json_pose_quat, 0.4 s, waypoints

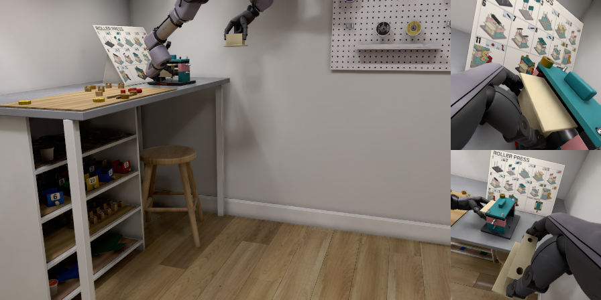R 159 -197 1008, -11 40 -91, 98 21 -3, 78, tips 15 -1 125, 25 92 125, 5 92 126, -12 43 56, -28 40 51. L 352 85 856, 25 -84 -48, -96 -29 0, 81, tips 15 3 125, 25 -96 127, 5 -90 126, -12 -42 56, -28 -40 51. Base. Camera -1191 1423 998, 64 -73 -24, -75 -66 -1
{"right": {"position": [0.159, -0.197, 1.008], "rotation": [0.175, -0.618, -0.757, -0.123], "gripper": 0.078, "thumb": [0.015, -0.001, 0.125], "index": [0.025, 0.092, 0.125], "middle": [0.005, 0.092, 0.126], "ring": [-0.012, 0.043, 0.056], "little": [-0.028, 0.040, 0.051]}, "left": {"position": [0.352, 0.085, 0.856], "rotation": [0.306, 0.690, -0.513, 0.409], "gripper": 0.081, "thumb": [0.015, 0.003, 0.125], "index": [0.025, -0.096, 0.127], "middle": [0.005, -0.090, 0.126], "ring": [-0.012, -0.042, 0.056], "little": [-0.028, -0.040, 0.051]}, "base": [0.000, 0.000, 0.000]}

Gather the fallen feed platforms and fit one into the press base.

{"right": {"position": [0.159, -0.198, 1.008], "gripper": 0.063, "thumb": [0.016, 0.019, 0.126], "index": [0.026, 0.079, 0.126], "middle": [0.003, 0.080, 0.125], "ring": [-0.012, 0.042, 0.056], "little": [-0.027, 0.039, 0.051]}, "left": {"position": [0.353, 0.080, 0.856], "gripper": 0.066, "thumb": [0.016, -0.014, 0.127], "index": [0.027, -0.092, 0.128], "middle": [0.004, -0.078, 0.125], "ring": [-0.012, -0.043, 0.056], "little": [-0.027, -0.040, 0.051]}}
